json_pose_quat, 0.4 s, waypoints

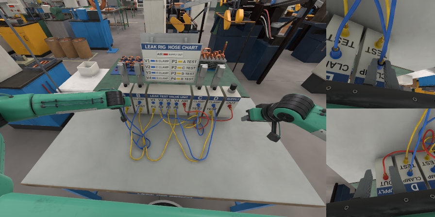R 532 -378 1014, 50 0 -86, -1 100 0, 34. L 644 286 956, 61 19 -77, -30 95 0, 14. Base. Camera 135 5 1460, 70 5 -71, 7 -100 0
{"right": {"position": [0.532, -0.378, 1.014], "rotation": [0.261, -0.003, 0.965, 0.001], "gripper": 0.034}, "left": {"position": [0.644, 0.286, 0.956], "rotation": [0.338, -0.143, 0.929, 0.053], "gripper": 0.014}, "base": [0.000, 0.000, 0.000]}

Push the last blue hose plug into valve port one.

{"right": {"position": [0.532, -0.379, 1.014]}, "left": {"position": [0.638, 0.139, 0.959], "rotation": [0.335, -0.028, 0.942, 0.011], "gripper": 0.000}}
